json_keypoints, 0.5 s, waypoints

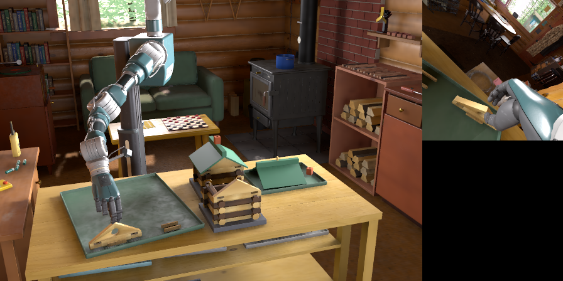R 111 -860 99, 0 0 -100, 58 -82 0, 22, tips 15 28 125, 23 66 125, 6 65 126, -10 41 66, -21 39 60. Base. Camera 612 -2088 810, -14 93 -34, 99 14 -2
{"arm": {"points": [110.5, -860.0, 219.2, 98.7, -842.5, 99.2, 123.2, -877.1, 99.2], "thumb": [15.2, 28.0, 124.8], "index": [23.3, 65.6, 125.4], "middle": [6.1, 65.3, 125.9], "ring": [-9.7, 40.6, 66.2], "little": [-21.0, 38.9, 59.6]}, "base": [0.0, 0.0, 0.000]}

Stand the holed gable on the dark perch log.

{"arm": {"points": [110.1, -860.6, 196.3, 98.2, -842.7, 76.4, 122.7, -876.9, 76.2], "thumb": [15.3, 27.9, 124.8], "index": [24.3, 64.7, 125.4], "middle": [6.0, 65.4, 125.9], "ring": [-9.8, 40.8, 65.9], "little": [-21.2, 39.3, 59.3]}, "base": [0.1, 0.0, 0.000]}
